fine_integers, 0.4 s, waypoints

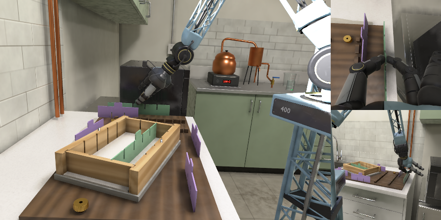R 506 -541 84, 53 -34 -78, -46 -88 7, 0, tips 0 -12 175, 30 122 159, 0 9 178, -30 124 158. Camera 865 461 331, -42 -87 -26, -90 42 6
50605,-54095,8433,26955,-6249,9242,0,0,-1229,17538,3034,12212,15938,0,860,17771,-3034,12360,15806

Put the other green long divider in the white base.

50605,-54098,9633,26955,-6248,9245,0,0,971,16338,3034,10975,16867,0,-2583,15725,-3034,10979,16904
